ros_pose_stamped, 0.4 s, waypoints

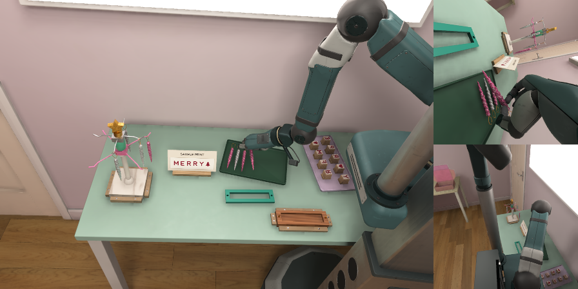R 278 440 71, 51 13 -85, -13 99 7, 1, tips 18 35 106, 18 58 107, 6 44 67. Base. Camera -490 537 872, 69 2 -72, 9 -99 6
pose: {position: {x: 0.2782, y: 0.4398, z: 0.0708}, orientation: {x: -0.054, y: 0.960, z: 0.054, w: 0.269}}
gripper: {position: 0.0012}
thumb: {thumb_x: 0.0179, thumb_y: 0.0349, thumb_z: 0.1056}
index: {index_x: 0.0184, index_y: 0.0584, index_z: 0.1073}
middle: {middle_x: 0.0061, middle_y: 0.0437, middle_z: 0.0672}
base: {forward: 0.0000, left: 0.0000, turn_left: 0.000}

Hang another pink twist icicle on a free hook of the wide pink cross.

pose: {position: {x: 0.2080, y: 0.5161, z: 0.1106}, orientation: {x: -0.199, y: 0.873, z: 0.177, w: 0.408}}
gripper: {position: 0.0000}
thumb: {thumb_x: 0.0180, thumb_y: 0.0360, thumb_z: 0.1051}
index: {index_x: 0.0184, index_y: 0.0574, index_z: 0.1068}
middle: {middle_x: 0.0061, middle_y: 0.0437, middle_z: 0.0671}
base: {forward: -0.0001, left: 0.0000, turn_left: 0.000}
